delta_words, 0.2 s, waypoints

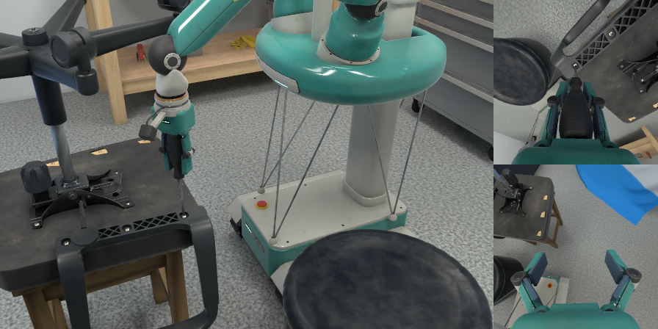R -280 377 1518, -55 75 -36, -56 -1 83, 96. L -149 553 880, 0 100 0, -91 0 42, 29. Camera 1284, -1 53 85, 100 1 0

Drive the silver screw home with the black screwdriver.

R near 1 L up 5 cw 27 close 29
